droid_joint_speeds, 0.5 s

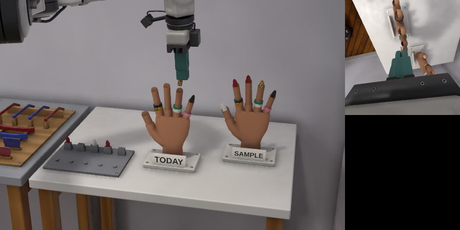R joints -27 81 86 74 -78 -87 40, 896 -134 248, 7 -3 -100, 100 7 7, 2. Torso joints 519. Base. Camera -386 -508 711, 88 27 -39, 30 -95 0

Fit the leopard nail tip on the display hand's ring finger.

[0.01, -0.04, 0.01, -0.04, 0.04, 0.04, 0.03, 0.99, 0.000, 0.000, 0.000, 0.000]
